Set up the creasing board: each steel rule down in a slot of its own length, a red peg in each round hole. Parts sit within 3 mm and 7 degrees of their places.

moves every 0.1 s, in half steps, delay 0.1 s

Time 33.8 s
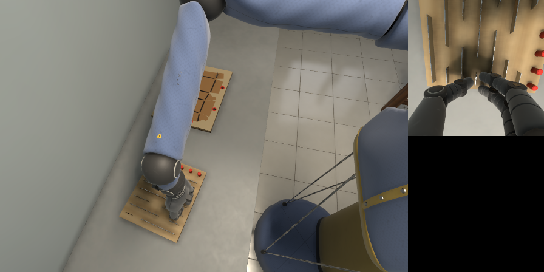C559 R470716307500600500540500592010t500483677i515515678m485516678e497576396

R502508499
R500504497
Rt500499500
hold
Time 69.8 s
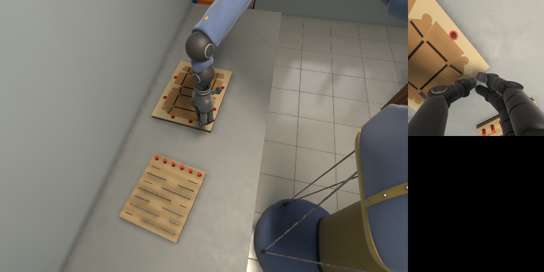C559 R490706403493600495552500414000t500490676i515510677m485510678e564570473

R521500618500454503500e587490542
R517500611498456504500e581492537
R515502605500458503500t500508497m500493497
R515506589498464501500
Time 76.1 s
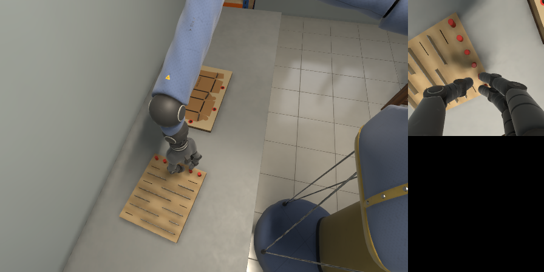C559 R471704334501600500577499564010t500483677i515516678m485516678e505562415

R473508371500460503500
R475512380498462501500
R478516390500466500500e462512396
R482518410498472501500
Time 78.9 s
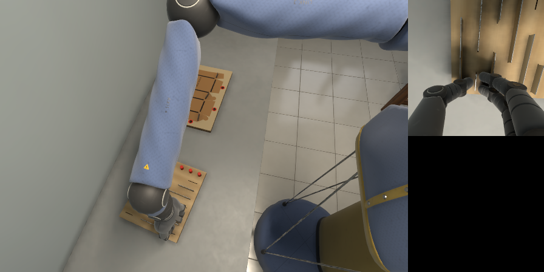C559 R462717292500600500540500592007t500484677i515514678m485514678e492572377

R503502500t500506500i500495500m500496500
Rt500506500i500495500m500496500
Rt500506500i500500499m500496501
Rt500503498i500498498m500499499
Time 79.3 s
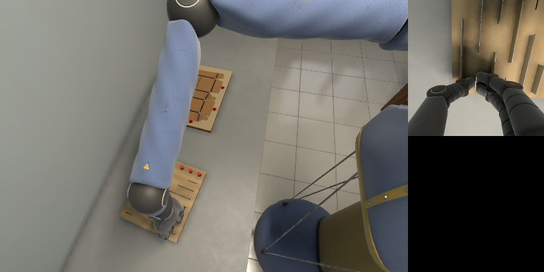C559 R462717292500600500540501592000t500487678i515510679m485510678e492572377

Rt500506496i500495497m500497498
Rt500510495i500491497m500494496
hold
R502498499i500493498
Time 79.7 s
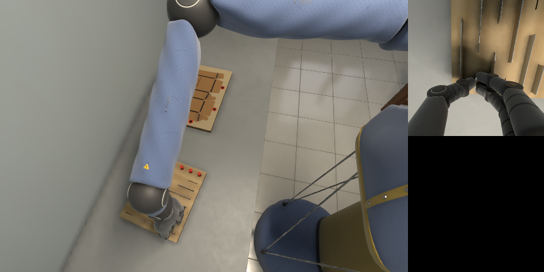C559 R462717292500600500540500592000t500489676i515509677m485509677e492572377

R502490499m500495498
R503482497
R503472497
R502468506
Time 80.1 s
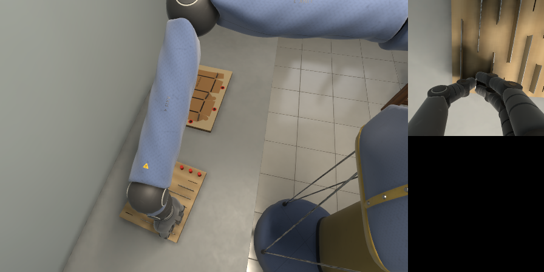C559 R462715292500600500540500592000t500489676i515509678m485509677e492570378

R501464517502504499500
R501468536502508499500
R501476554499514498500
R500482581499520498500
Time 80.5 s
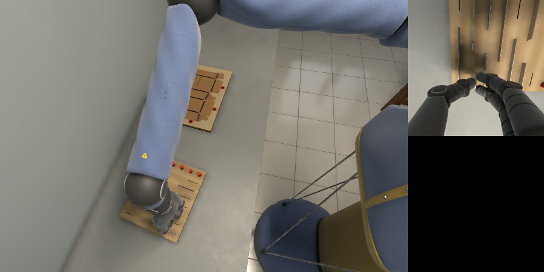C559 R462708298500600500544500590000t500489676i515509678m485509677e494565386

R501486609499526498500
R501492622497530497500
R501496625499530496500e544498602
R501498625500530497500e547496596
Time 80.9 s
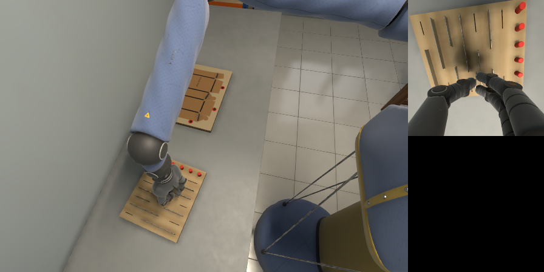C559 R462706323502600498562500579000t500489676i515509678m485509677e503564410

R502496624499530498500e554498598
R501498625499530498500e558504597
R501498625499530498500e560506590
R502498626497530497500e562504583
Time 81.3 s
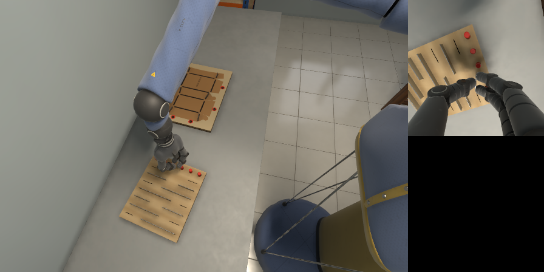C559 R462706352503600496578500562000t500489676i515509678m485509677e516564432

R499496626499530498500e563502578
R501498625499530498500e563504572
R502498624499530498500e565504571
R499496626499530498500e562504561
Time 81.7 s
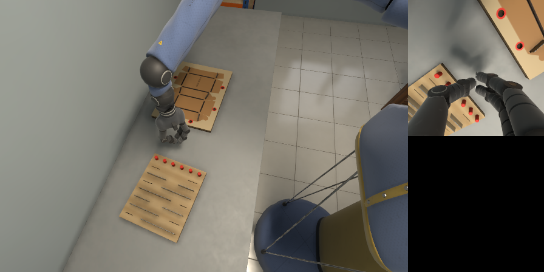C559 R462706380503600494591500542000t500489676i515509678m485509677e531563449

R501498625499530498500e560506556
R501496625498530501500e564510554
R501496625498532501500e560506549
R501498625497532500500
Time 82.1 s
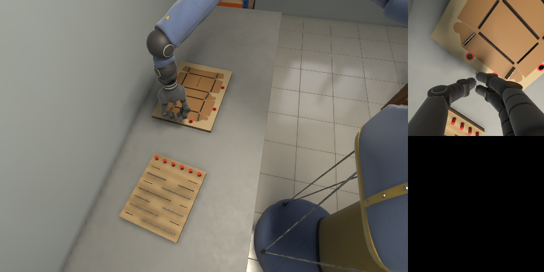C559 R462706409502600491598500520000t500489676i515509678m485509677e545564461

R501502625499530498500
R501502622500528500500
R500504612498528501500
R500504594498524501500e524514516
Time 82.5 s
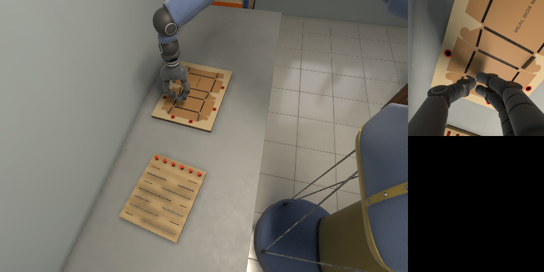C559 R463707437500599489600499497000t500489676i515509678m485509677e556567468

R502504574500518500500e512512508
R501506551501512502500e505508503
R501504533501508502500e503508500
R500500518
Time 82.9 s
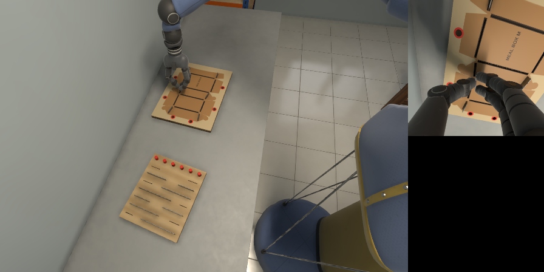C559 R463709453498599488599500484000t500489676i515509678m485509677e559568470

R501500504500502500500
hold
hold
R503496497
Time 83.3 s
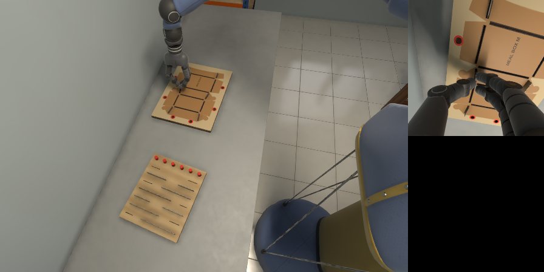C559 R463710455498599488598500482000t500489676i515509678m485509677e559568470

hold
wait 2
R502494496
hold
hold
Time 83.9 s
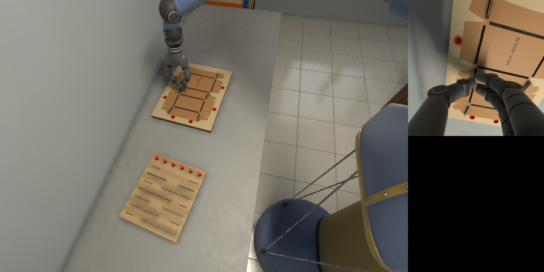C559 R463710454498599488598500482000t500489676i515509678m485509677e559568470

hold
R500508497e496520498
R500518497
R502516499
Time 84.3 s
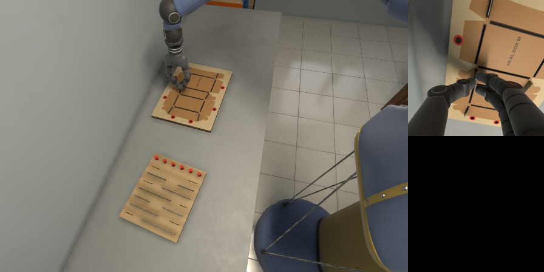C559 R463712454498599488598500482000t500489676i515509678m485509677e559571470

R499506498
R503508497
R504504499
R503500500
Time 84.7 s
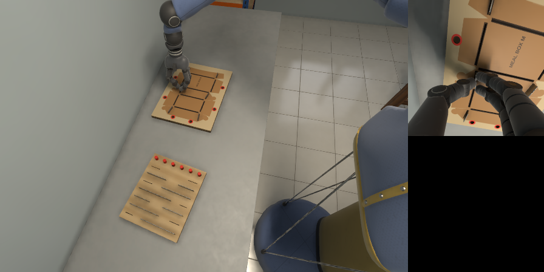C559 R463714454498599488598500482000t500489676i515509678m485509677e558572470

R501498502501500502500
R500498497507500499500
R502502493513500497500
R501504492516500497500
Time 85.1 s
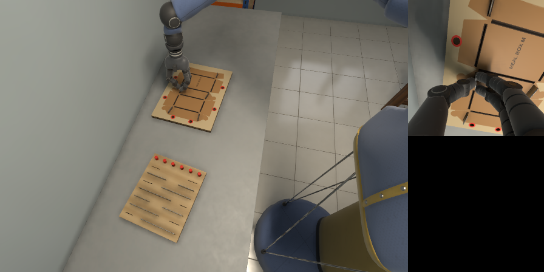C559 R463715455499600493598500483000t500489676i515509678m485509677e557571469

R499506490516500497500
R501502492510500499500
hold
hold
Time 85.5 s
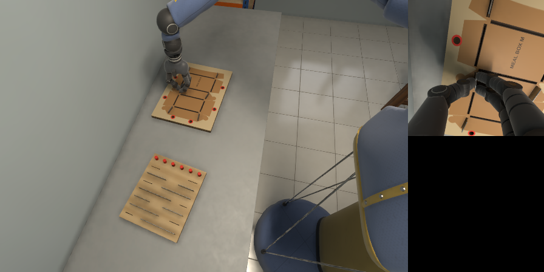C559 R463716454500600500598500482000t500489676i515509678m485509677e554571467

Rt500506497i500494497m500495498
R502494499t500502499i500498499m500498499
Rt500499500i500501500m500501500
R502492499t500498500i500502500m500502500
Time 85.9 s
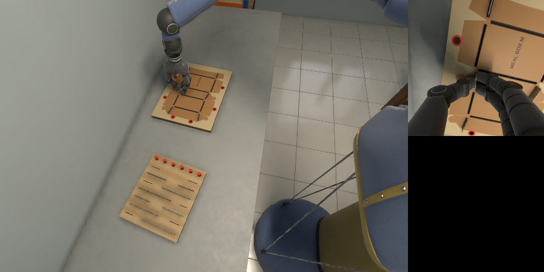C559 R462716454500600500598500482000t500488677i515510678m485510677e554571467

R502488499t500497500i500503500m500504500
R503482497t500496500i500504500m500504500
R503474497i500505500
R502468496
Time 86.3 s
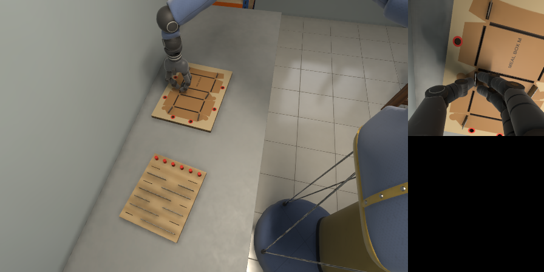C559 R463713454500600500598500482007t500484677i515514678m485514677e555569468

R501466486500498500500t500499500m500502501
R502466472502492499500t500499500
R504470452502486499500e488482495
R506476430500480500500e483482489
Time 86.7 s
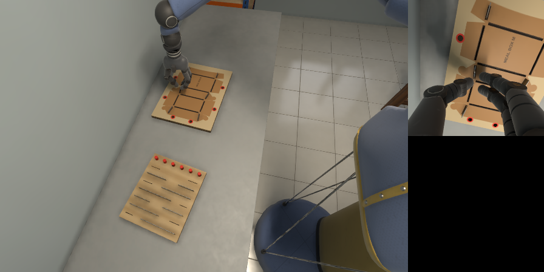C559 R463706448500600500599500488010t500483677i515516678m485515678e555565468

R510484403500472500500
R513490385500466500500
R512492375499464498500
R511496373499462498500e453496466
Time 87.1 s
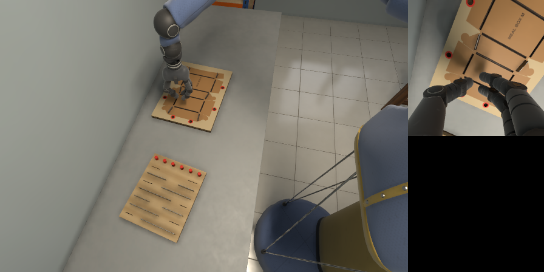C559 R465704424500600500599500513010t500483677i515516678m485516678e549563464

R512498375500462500500e451496463
R512496375500464500500e445496457
R512496375499464498500e443496454
R514500373499462498500
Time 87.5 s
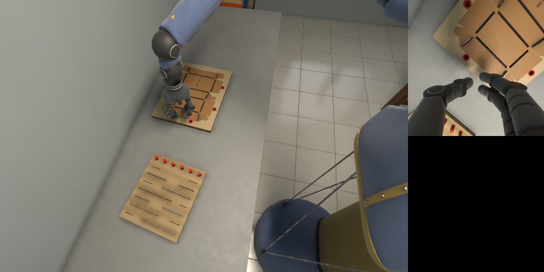C559 R467704396500600500591500541011t500483677i515516678m485516678e537560454

R512498375500462500500
R512498375500464500500
R512496375500464500500e439502434
R512498375500464500500e437500425
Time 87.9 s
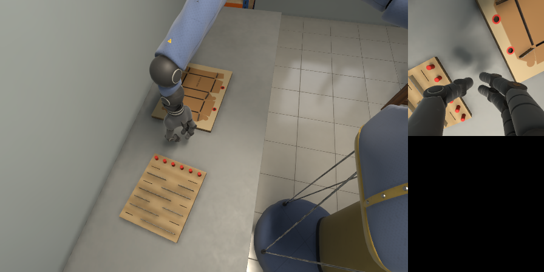C559 R469704368500600501576500565011t500483677i515516678m485516678e524560441

R512502375499464498500
R511504376499464498500
R511510383500464500500
R510516394500468500500e450514422
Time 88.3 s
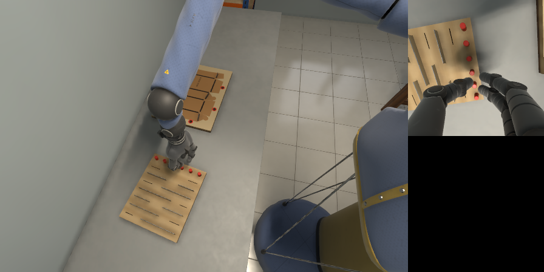C559 R471706341500600501555499584011t500483677i515516678m485516678e510562422

R509518414500476500500
R507518434498482501500
R505516456498486501500
R504510473500492500500
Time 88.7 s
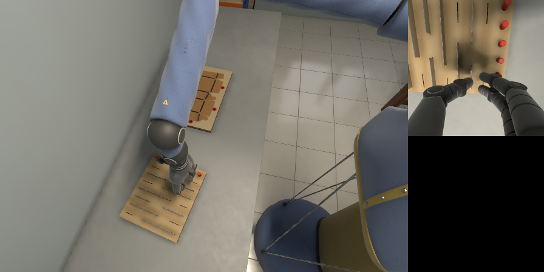C559 R472710326500600501541500591011t500483677i515516678m485516678e503565410

R504506486
hold
hold
hold
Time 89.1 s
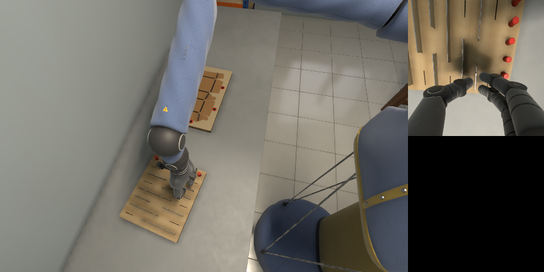C559 R472711325500600501540499592011t500483677i515516678m485516678e502566409

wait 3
R499498498
hold
R502498499
hold
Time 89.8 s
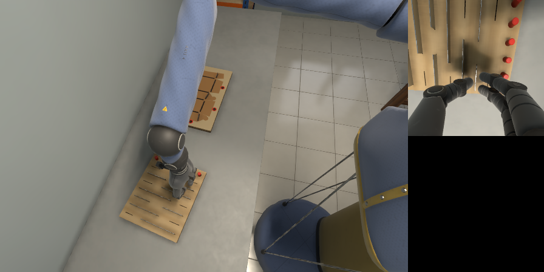C559 R472711325500600501540499592011t500483677i515516678m485516678e502566409

R503500497
R502512499
R502522499
R500522497
R500516497
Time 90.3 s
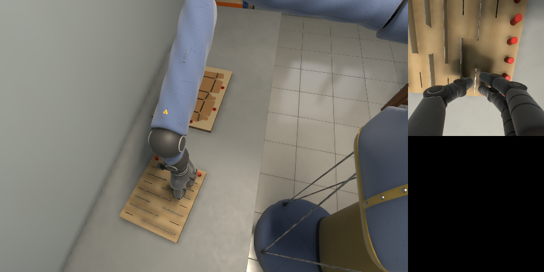C559 R472716325500600501540499592011t500483677i515516678m485516678e502569408

R503510497
R503504497
hold
R502500499
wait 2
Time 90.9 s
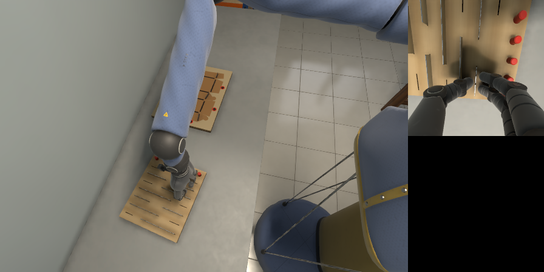C559 R472717325500600500540500592010t500483677i515516678m485516678e502570408

Rt500505500i500495500m500495500
R502500499500500500500
Rt500505500i500495500m500494500
Rt500506500i500495500m500494500
Rt500506500i500495500
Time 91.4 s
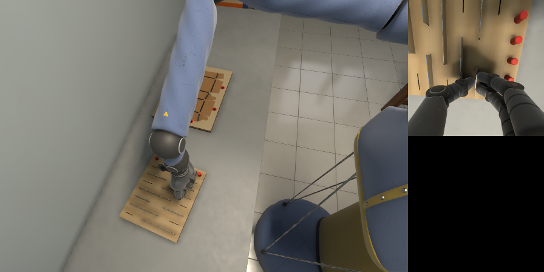C559 R472717325500600500540500592001t500486677i515511678m485510679e502570409

Rt500503498i500499499m500498498
Rt500506497i500497498m500496497
Rt500509495i500494497m500493496
Ri500494497
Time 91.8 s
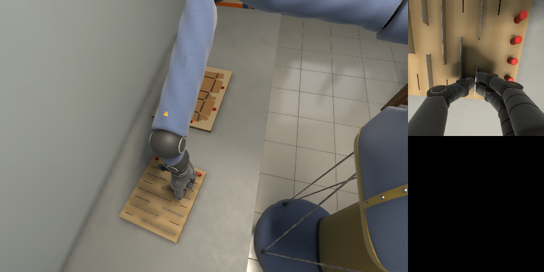C559 R472717325500600500540500592000t500488676i515509678m485509678e502570409

Rt500509496i500494497
R502496499
R502490499i500494498
R503480497
